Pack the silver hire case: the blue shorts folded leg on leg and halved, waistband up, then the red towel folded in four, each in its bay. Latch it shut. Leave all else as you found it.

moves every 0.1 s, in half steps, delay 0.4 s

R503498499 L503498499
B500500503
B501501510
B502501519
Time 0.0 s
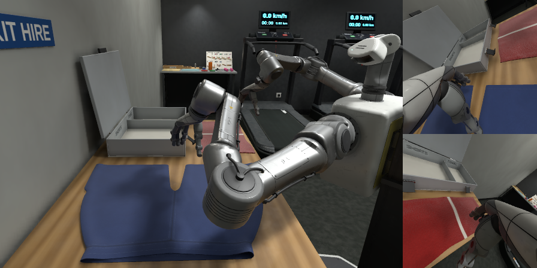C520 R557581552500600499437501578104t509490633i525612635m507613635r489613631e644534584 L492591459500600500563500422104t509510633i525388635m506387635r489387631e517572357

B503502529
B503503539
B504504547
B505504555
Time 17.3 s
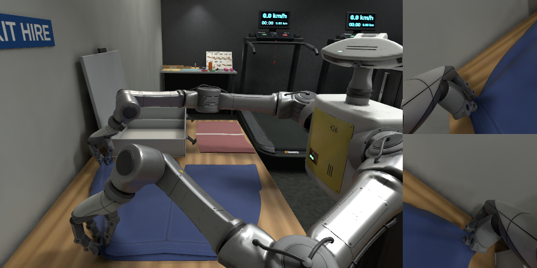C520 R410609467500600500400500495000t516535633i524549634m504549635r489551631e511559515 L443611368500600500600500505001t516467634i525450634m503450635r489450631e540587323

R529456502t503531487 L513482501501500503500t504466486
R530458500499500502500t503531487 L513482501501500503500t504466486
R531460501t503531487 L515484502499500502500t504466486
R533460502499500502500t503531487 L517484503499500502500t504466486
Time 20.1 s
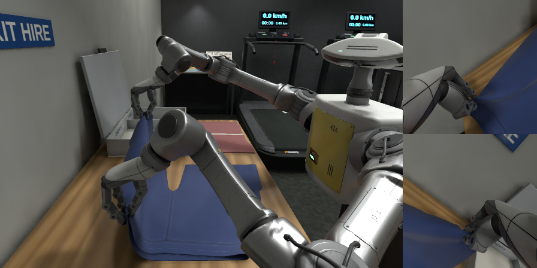C520 R450565469490599500401490496000t516536633i525550634m504549635r489551631e526533543 L458593370490599499599510505000t516466634i525449635m503450635r489450631e546582315

Rt503531487 Lt504466486i494518491
Rt503531487 Lt504466486
Rt503531487 Lt504466486
Rt503531487 Lt504466486
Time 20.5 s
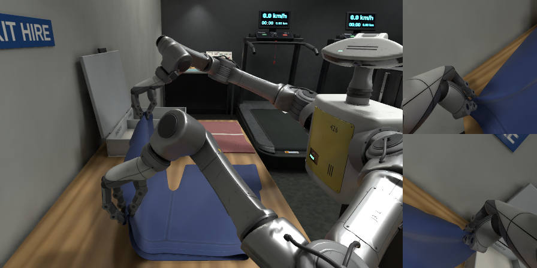C520 R450565469490600500401490496000t516536633i525550634m504549635r489551631e526533543 L458593370490599499599510505000t516466634i525449635m503450635r489450631e546582315

Rt503531487 Lt504466486
Rt503531487 Lt504466486
Rt503531487 Lt504466486
Rt503531487 Lt504466486 B496500500
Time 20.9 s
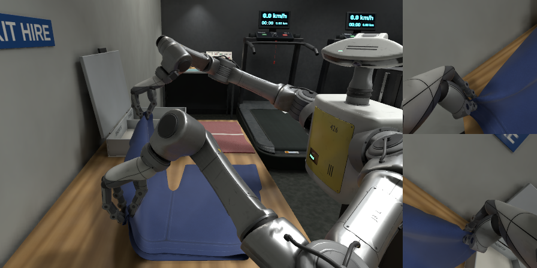C520 R450565469490600500401490496000t516536633i525550634m504549635r489551631e526533543 L458593370490599499599510505000t516466634i525449635m503450635r489450631e546582315

Rt503531487 Lt504466486 B486500500
Rt503531487 Lt504466486 B472501500
Rt503531487 Lt504466486 B459501500
Rt503531487 Lt504466486 B450502500
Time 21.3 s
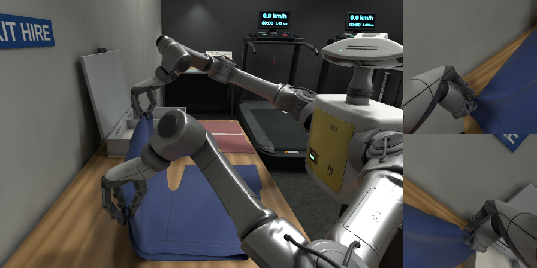C520 R450565469490600500401490496000t516536633i525550634m504549635r489551631e526533543 L458593370490599499599510505000t516466634i525449635m503450635r489450631e546582315

Rt503531487 Lt504466486 B444502500
Rt503531487 Lt504466486 B441502499
Rt503531487 L500500500t504466486 B444501499
Rt503531487 Lt504466486 B451501500
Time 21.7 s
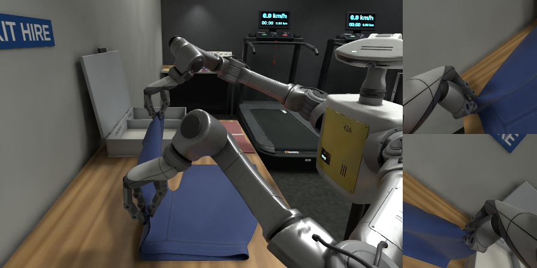C520 R464565469490600500401490496000t516536633i525550634m504550635r489551631e537533544 L472592371490599499599510505000t516466634i525449635m503450635r489450631e558582315

Rt503531487 Lt504466486 B461501500
Rt503531487 Lt504466486 B474501500
Rt503531487 Lt504466486 B488501500
R497500501t503531487 Lt504466486
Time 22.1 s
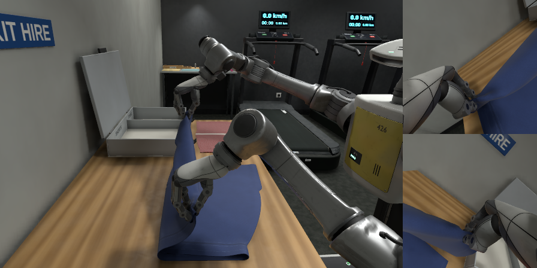C520 R489565471490599500401490496000t516536633i525550634m504550635r489551631e562533545 L497592373489599499599511505000t516466634i525449635m503450635r489450631e582582316

Rt503531487 Lt504466486
Rt503531487 Lt504466486
Rt503531487 Lt504466486
Rt503531487 Lt504466486
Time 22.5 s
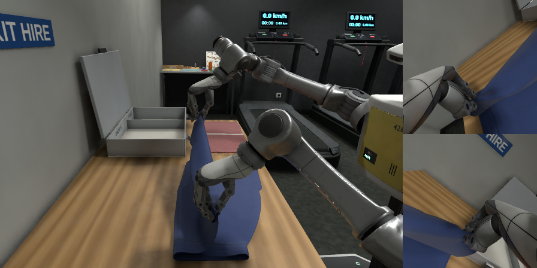C520 R498565471490599500401490496000t516536633i525550634m504550635r489551631e574533545 L507592373490599499599511505000t516466634i525449635m503450635r489450631e594582317

Rt503531487 Lt504466486
Rt503531487 Lt504466486
Rt503531487 Lt504466486
Rt503531487 Lt504466486
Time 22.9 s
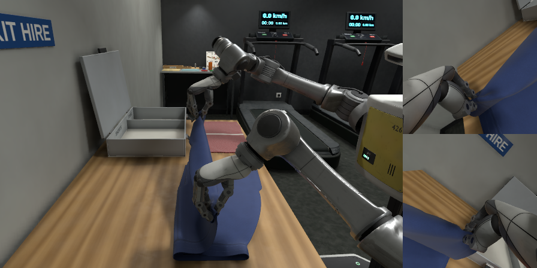C520 R498565471490599500401490496000t516536633i525550634m504550635r489551631e574533546 L506592373490599499599510505000t516466634i525449635m503450635r489450631e594582317

Rt503531487 Lt504466486
Rt503531487 Lt504466486
Rt503531487 Lt504466486
Rt503531487 Lt504466486
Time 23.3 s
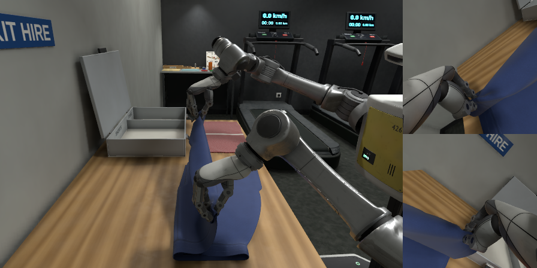C520 R498565471490600500401490496000t516536633i525550634m504550635r489551631e574533545 L506593373490599499599510505000t516466634i525449635m503450635r489450631e594582317

Rt503531487 Lt504466486
Rt503531487 Lt504466486
Rt503531487 Lt504466486
R502500501t503531487e497500498 L502500501t504466486e499498502
Rt503531487e496494500 Lt504466486e502496501
Rt503531487e496490500 Lt504466486e503494502
Rt503531487e495488502 Lt504466486e503492502
Rt503531487e495486502 Lt504466486e506488501
Rt503531487e495484502 Lt504466486e506486501
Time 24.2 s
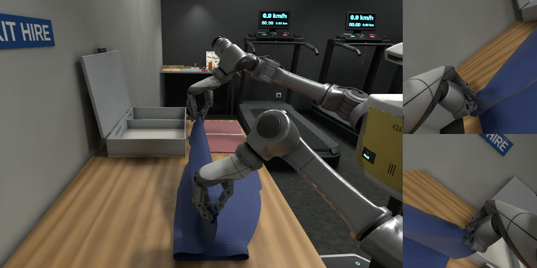C520 R498565471490600500401490496000t516536633i525550634m504550635r489551631e574533546 L506593373490599499599510505000t516466634i525449635m503450635r489450631e594582317

Rt503531487e495482502 Lt504466486e506486501
Rt503531487e495482502 Lt504466486e506484501
Rt503531487e495482502 Lt504466486e508484502
Rt503531487e495480502 Lt504466486e508484502
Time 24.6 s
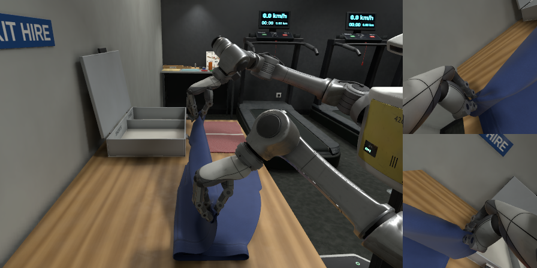C520 R498565471490599500401490496000t516536633i525550634m504550635r489551631e574529547 L506593373490599499599510505000t516466634i525449635m503450635r489450631e596579317

Rt503531487e496480500 Lt504466486e507484504
Rt503531487e496482500 L503498499t504466486e507484504
Rt503531487e496486500 Lt504466486e505486503
Rt503531487e497488498 Lt504466486e503488504
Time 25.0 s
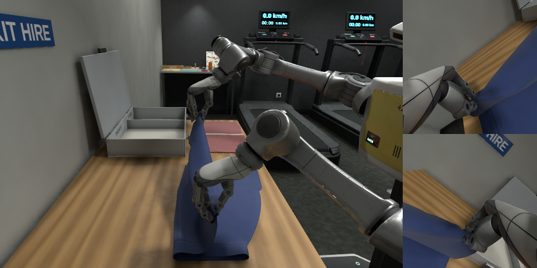C520 R498565471490600500401490496000t516536633i525550634m504550635r489551631e573524548 L506593373490599499599510505000t516466634i525449635m503450635r489450631e598576316

R503496499t503531487e497490498 Lt504466486e503490504
Rt503531487e497492498 L502496501t504466486
R503496502t503531487 L502496501t504466486
Rt503531487 Lt504466486
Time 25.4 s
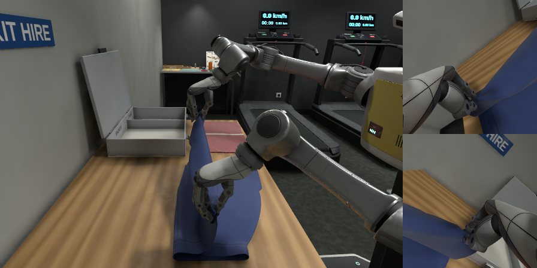C520 R498566471490599500401490496000t516536633i525550634m504550635r489551631e573520548 L506593373490599499599510505000t516466634i525449635m503450635r489450631e600572316

Rt503531487 Lt504466486
Rt503531487 Lt504466486
Rt503531487 Lt504466486
Rt503531486 Lt504466486
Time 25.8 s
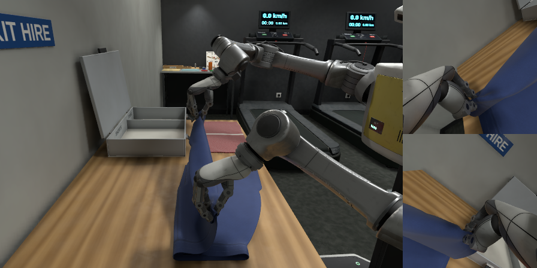C520 R498565471490600500401490496000t516536633i525550634m504550635r489551631e573517548 L506593373490599499599510505000t516466634i525449635m503450635r489450631e600570317

Rt503531486 Lt504466486
R504498500t503531487 Lt504466486
R515500502500500504500t503531487 L507498499501500503500t504466486
R529502502499500506500t503531487 L512498500501500507500t504466486
R542504503500500509500t503531486 L517496498499500511500t504466486
R549506502499500511500t503531486 L519496499499500511500t504466486
R552510501499498511500t503531486 L519498499500500512500t504466486
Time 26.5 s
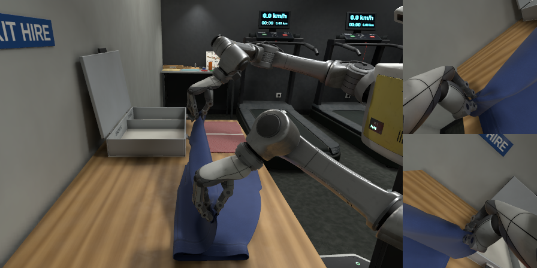C520 R499565471490599500401490496000t516536633i525550634m504550635r489551631e573517548 L506593373489599499599511505000t516466634i525449635m503450635r489450631e600570317

R550514501500498512500t503531487 L519500499499500513500t504466486
R549516502499500513500t503531487 L519502499499500513500t504466486
R549518502499500513500t503531486 L519502499499500513500t504466486
R549518502500500512500t503531486 L519500499499500513500t504466486
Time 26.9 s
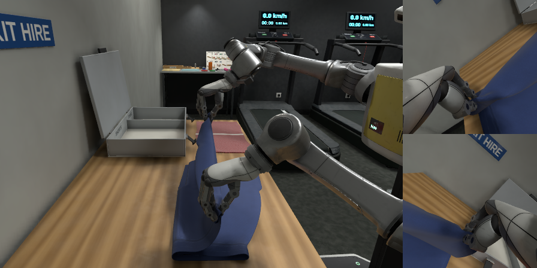C520 R507567471482598499402482496000t516536633i525550634m504550635r489551631e576517553 L509592373482598499598518505000t516466634i525449635m503450635r489450631e604572314

R548522504500500512500t503531486 L519500499499500513500t504466486
R546524503499500513500t503531486 L519502499499500513500t504466486
R545526502499500513500t503531486 L519502499499500513500t504466486
R542530503499500513500t503531486 L519506499499500513500t504466486
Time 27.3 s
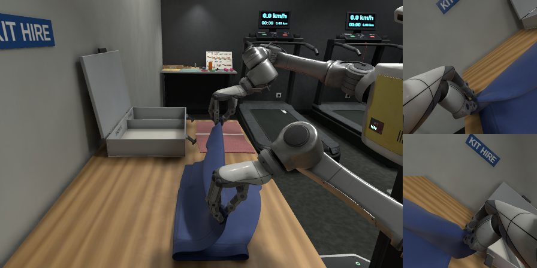C520 R516570472473596499404473495000t516536633i525550634m504550635r489551631e579518558 L512593372473596498596527505000t516466634i525449635m503449635r489450631e609576312

R540532502499500513500t503531486 L516512500499500513500t504466486
R537534503500500512500t503531486 L516514500499500513500t504466486
R536536502500500512500t503531486m502491494 L516516500499500513500t504466486
R536538502499500513500t503531486 L514518499499500513500t504466486
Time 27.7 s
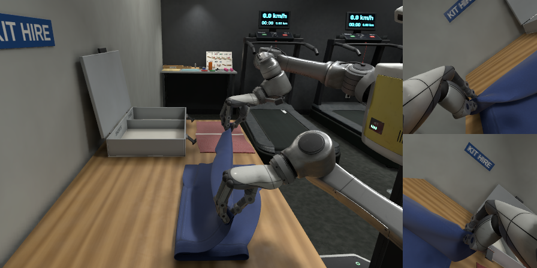C520 R527577472462592498408462496000t516536633i525550634m504550635r489551631e580522560 L516593372462593498592538505000t516466634i525449635m503449635r489450631e615581311

R532538500500500512500t503530487e488526489 L513518501500500512500t504467486
R525530496500498509500t503530487m503492495e478478469 L512514500500500509500t504467486
R517520498499500506500t503530487e469424448 L507510499501500507500t504467486
R522524485497498501500t503530487e453386403 L505508498502500505500t504467486
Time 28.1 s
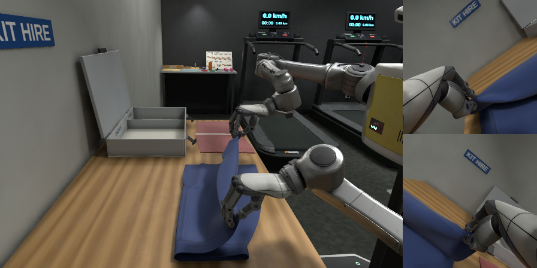C520 R533583473454589498411454496000t516537633i525550634m503550635r489551631e579528560 L518596372454589497589546505000t516466634i525449635m503449635r489450631e621587310

R526528478t503530487e443352335 L508506498500500504500t504467486
R511512509504502505500t503530487e462338293 L508506498499500506500t504467486
R506508526506506510500t503530487e480390299 L510512499500500509500t504467486
R517522519503506511500t503530487e479466316 L513516501500500509500t504467486
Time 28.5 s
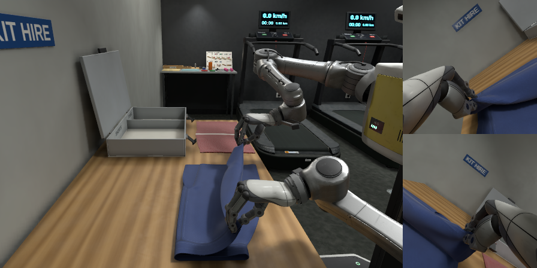C520 R538591472448585496415447496000t516537633i525550634m505550635r489551631e575524554 L520600372447585498585553505000t516465634i525449635m503449635r489450631e627591311

R523540508504504509500t503530487e476524342 L512520502500500509500t504467486
R520544505504502509500t503530487e480550376 L509520500500500509500t504467486
R521544503502502508500t503530487e483564412 L509520500500500509500t504467486
R520540502501502507500t503530487e488564436 L511518501500500509500t504467486
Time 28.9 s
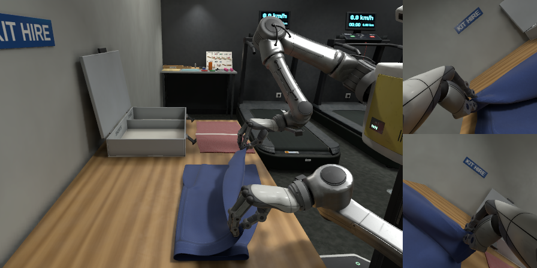C520 R541596473443582495418443496000t516537633i525550634m506550635r489551631e566496516 L522602371443582497582557504000t516465634i525449635m503449636r489450631e630594311

R515530502501502507500t503530487e491552458 L508514502499500506500t504467486
R511520504t503530487e496536475 L503510502500500504500t504467486
R507512504t503530487 Lt504467486
Rt503530487 L502500501t504467486
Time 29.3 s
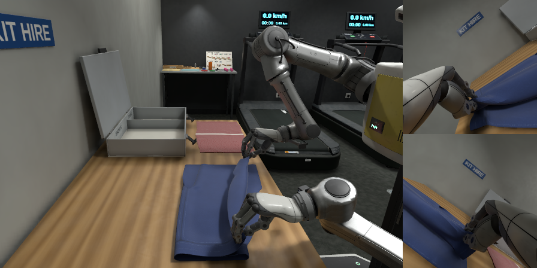C520 R545605474438578496422438496000t516537633i525551634m506550635r489551631e562505489 L524607371438578497578562504000t516465634i525449635m503449636r489450631e636599313

Rt503530487 Lt504467486
Rt503530487 Lt504467486
Rt503530487 Lt504467486
R499496502t503530487 L502496501t504467486
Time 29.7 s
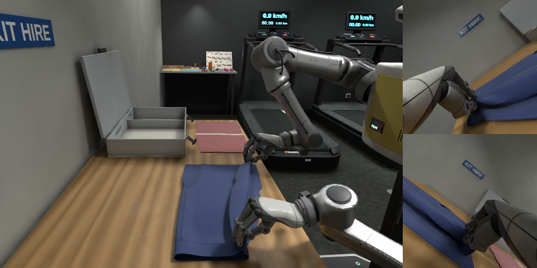C520 R547609474436577497423436496000t516537633i525551635m506551635r489551631e561513482 L524609371436577497577564504000t516465634i525449635m503449636r489450631e639602314

R490488501t503530487 L495490502499500497500t504467486
R480478503500500496500t503530487 L487484502500500496500t504467486
R467466502500500491500t503530487 L483480502499500493500t504467486
R461458501500500488500t503530487 L478474502499500490500t504467486e457468490
R456454501500500488500t503530487 L476472502500500488500t504467486e455464491
R454454500501500489500t503530487 L476472502501500489500t504467486e456468496
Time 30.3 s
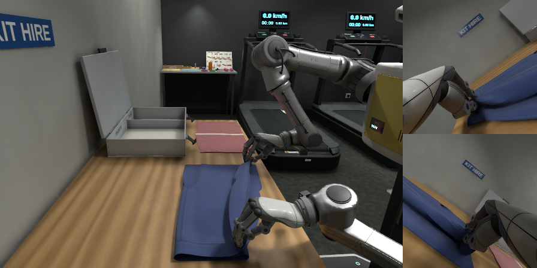C520 R546608473436577497423436496000t516537633i525551635m506551635r489551631e561511483 L524608371437577497577563504000t516465634i525449635m503449636r489450631e638602314

R454454500501500489500t503530487e533428555 L476474502500500488500t504467486
R456454501501498489500t503530487e530440586 L477474501500500488500t504467486
R455454502500498488500t503530487e530454594 L476474502499500490500t504467486
R453456501499500490500t503530487e527466591 L476476502500500491500t504467486
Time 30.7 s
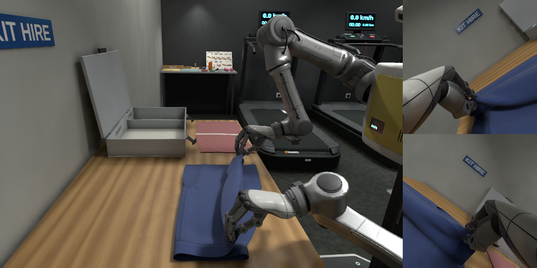C520 R537600473442582497418442496000t516537633i525551634m506551635r489551631e566494488 L519604371442582497581558504000t516465634i525449635m503449636r489450631e630596313

R454456500500500491500t503530487e525478583 L479478500500500491500t504467486
R456454501500500491500t503530487e524484575 L479478500500500491500t504467486
R457452499499500493500t503530487e523492570 L479478500500500491500t504467486
R456454501499498493500t503530487e520498562 L479478500499500493500t504467486
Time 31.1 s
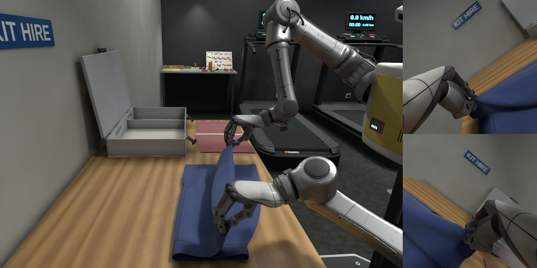C520 R527591473449586498414449495000t516537633i525550634m506551635r489551631e573480503 L513599371449586497586551504000t516465634i525449635m503449636r489450631e621589312

R455456502500498491500t503530487e516504553 L479478500499500493500t504467486
R454456500500500491500t503530487e511508545 L481478501500500491500t504467486
R453460499498500492500t503530487e506508531 L479480500500500491500t504466486
R450462499498500492500t503530487e504500509 L478482499500500491500t504466486
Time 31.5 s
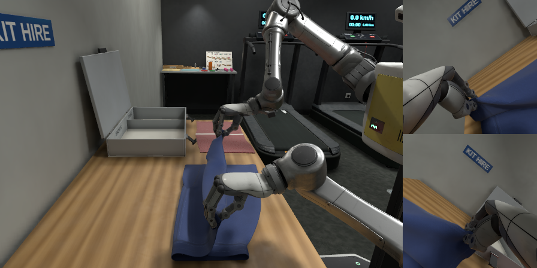C520 R517582472455589498411455496000t516537633i525550634m506551635r489551631e579476520 L508595371456590498589545504000t516466634i525449635m503449636r489450631e615583312

R447466500500500491500t503530487e497506505 L477482501499500493500t504466486
R445470499500500491500t503530487e490512501 L477482501499500493500t504466486
R444474501t503530487e488510489 L477484501501500494500t504466486
R445476499499500497500t503530487e484516491 L475486500500500496500t504466486
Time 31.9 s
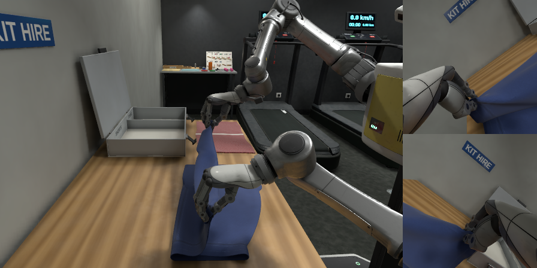C520 R507573472461592498408461495000t516537633i525550634m506551635r489551631e582476529 L503591371461592498592539504000t516466634i525449635m503449636r489450631e609578314

R444476498500500496500t503530487e479528497 L475486500500500496500t504466486
R443480500500500496500t503530487 L474486501500500496500t504466485
R443484500500498496500t503530487 L474490501500500496500t504466485
R443486500500500496500t503530487 L475490500500500496500t504466485
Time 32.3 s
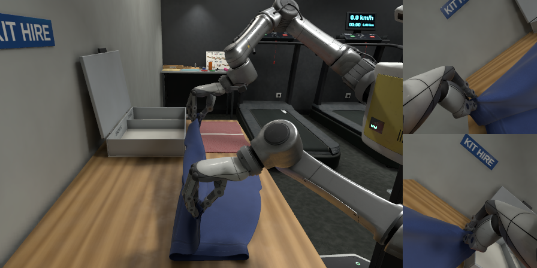C520 R494567472467594498406467495000t516537633i525550634m506551635r489551631e581477529 L498589371467594498594533504000t516465634i525449635m503449636r489450631e603573316

R445488499499500497500t503530487 L478490499t504466486
R451492498499500497500t503530487 L479490500499498497500t504466486
R463494500t503530487 L484494500t504466485
R477498501498500499500t503530487 L488494500501500498500t504466485
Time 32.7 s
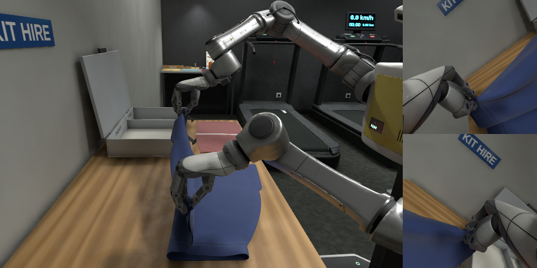C520 R481562471471596499404471495000t516537633i525550634m506551635r489551631e577481527 L492586371471596499596529504000t516465634i525449635m503449636r489450631e598570319

R490498501t503530487 Lt504466485
Rt503530487 L500496500t504466485
Rt503530487 Lt504466485
Rt503530487 Lt504466485
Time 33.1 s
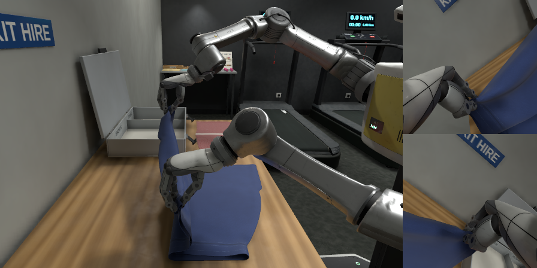C520 R471560471474596499404474495000t516537633i525550634m506551635r489551631e572487524 L487585371473596498596527505000t516465634i525449635m503449636r489450631e594567322

Rt503530487 Lt504466485
Rt503530487 Lt504466485
R502500501t503530487 Lt504466485
Rt503530487 L503498502t504466485
